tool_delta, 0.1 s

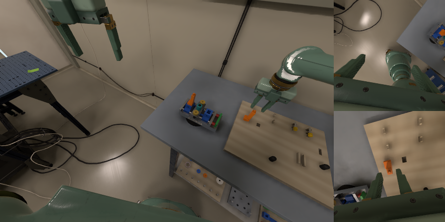R 399 399 339, 0 100 0, 83 0 -56, 32. L -186 156 323, 0 100 0, 98 0 -19, 110. Base. Camera 514, 0 78 62, 100 0 0

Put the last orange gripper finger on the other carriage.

R500500519 L500500500 B500500500
